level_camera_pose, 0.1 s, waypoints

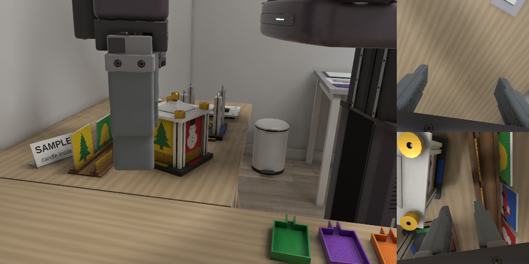R -122 189 817, 0 100 1, -98 0 18, 32. L -48 99 293, 0 100 0, 8 0 -100, 94. Base. Camera 314, 1 32 95, 100 -3 0
R469547454500600501402500518032 L488525323500600500508500400094 B500500500

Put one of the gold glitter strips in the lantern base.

R460558445500600501402500517032
